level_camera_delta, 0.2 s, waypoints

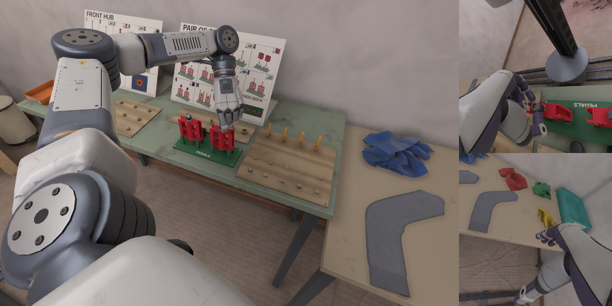R 574 280 -151, 0 100 0, 74 0 68, 96, tips 15 -12 123, 21 106 124, 4 106 125, -13 107 122, -28 104 102. L -19 420 518, 0 100 1, -16 -1 99, 11, tips 17 -29 107, 17 -65 108, 7 -43 74, -10 -40 66, -22 -39 59. Base. Head 47 46. Camera 534, 0 72 70, 100 0 0

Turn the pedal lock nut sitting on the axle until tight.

R500500500t500500500 L500498500500444499501t500500500i500500500m500500500r500500500l500500500 B500500500 E498500
